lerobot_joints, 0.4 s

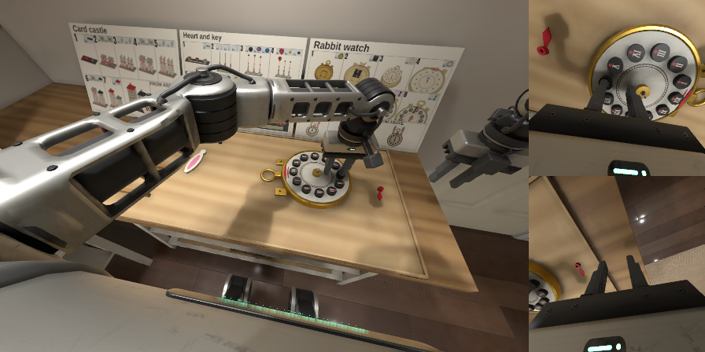R joints 66 68 -65 96 -99 93 38, 437 -379 91, 0 0 -100, -20 -98 0, 35. L joints 83 -13 -93 57 -95 84 -104, 450 -128 55, 1 -2 -100, -10 99 -2, 34. Torso joints 356. Base. Head 10 53. Camera 111 14 440, 59 10 -80, 17 -98 0
{"right_j1.pos": 66.2, "right_j2.pos": 67.6, "right_j3.pos": -65.4, "right_j4.pos": 96.3, "right_j5.pos": -98.6, "right_j6.pos": 93.4, "right_j7.pos": 38.1, "right_grip.pos": 32, "left_j1.pos": 82.6, "left_j2.pos": -12.8, "left_j3.pos": -93.2, "left_j4.pos": 56.7, "left_j5.pos": -95.1, "left_j6.pos": 83.9, "left_j7.pos": -104.4, "left_grip.pos": 31, "t1.pos": 355.5, "forward.pos": 0.0, "left.pos": 0.0, "turn_left.pos": 0.0, "pan.pos": 10.0, "tilt.pos": 53.1}

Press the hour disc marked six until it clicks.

{"right_j1.pos": 66.5, "right_j2.pos": 63.4, "right_j3.pos": -65.6, "right_j4.pos": 100.1, "right_j5.pos": -99.7, "right_j6.pos": 94.9, "right_j7.pos": 45.7, "right_grip.pos": 17, "left_j1.pos": 86.1, "left_j2.pos": -8.1, "left_j3.pos": -91.2, "left_j4.pos": 62.2, "left_j5.pos": -92.9, "left_j6.pos": 87.5, "left_j7.pos": -101.5, "left_grip.pos": 32, "t1.pos": 354.9, "forward.pos": -0.1, "left.pos": 0.0, "turn_left.pos": 0.0, "pan.pos": 10.0, "tilt.pos": 53.1}
